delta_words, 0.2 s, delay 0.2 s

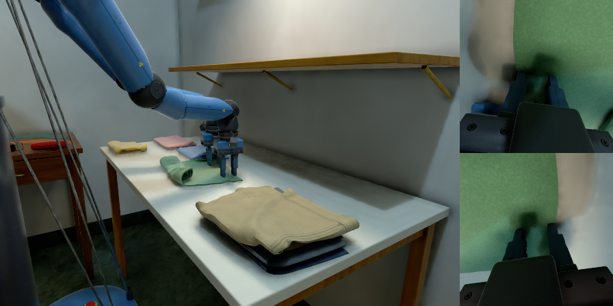R -5 334 1022, 0 100 0, 92 0 38, 33. L -63 334 1161, 1 100 0, -93 1 -37, 30. Base. Camera 350, 0 25 97, 100 0 0

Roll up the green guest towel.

R left 6 down 5 near 3 tipaway 0 close 14 L left 6 down 5 near 2 tipaway 0 close 15 B500500500
